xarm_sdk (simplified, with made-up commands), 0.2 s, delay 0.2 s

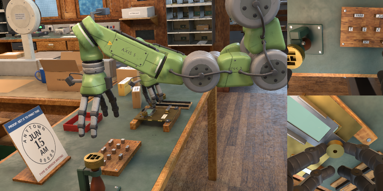R 488 -243 64, -17 -15 -97, 68 -74 0, 19, tips 18 -17 147, 18 18 147, -18 11 144, -18 -8 144. L 483 285 185, 0 0 -100, 0 -100 0, 126, tips 18 74 147, 18 -74 147, -18 -74 147, -18 74 147. Base. Camera 55 1064 535, 33 -89 -30, -94 -33 -7
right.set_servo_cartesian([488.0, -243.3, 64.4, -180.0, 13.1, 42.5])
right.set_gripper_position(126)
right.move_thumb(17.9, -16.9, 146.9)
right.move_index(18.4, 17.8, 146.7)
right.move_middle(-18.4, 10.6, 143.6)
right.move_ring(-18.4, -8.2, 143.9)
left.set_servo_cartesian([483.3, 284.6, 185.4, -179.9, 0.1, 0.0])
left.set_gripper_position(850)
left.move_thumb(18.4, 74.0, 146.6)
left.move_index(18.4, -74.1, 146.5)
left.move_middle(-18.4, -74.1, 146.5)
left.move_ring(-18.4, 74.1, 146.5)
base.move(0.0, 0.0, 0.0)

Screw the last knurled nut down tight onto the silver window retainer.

right.set_servo_cartesian([489.3, -244.8, 65.7, -179.9, 13.1, 46.2])
right.set_gripper_position(119)
right.move_thumb(18.0, -17.8, 147.0)
right.move_index(18.4, 18.8, 146.7)
right.move_middle(-18.4, 10.7, 144.2)
right.move_ring(-18.4, -7.8, 143.4)
left.set_servo_cartesian([483.3, 284.7, 185.4, -180.0, 0.1, 0.0])
base.move(0.1, 0.0, 0.0)
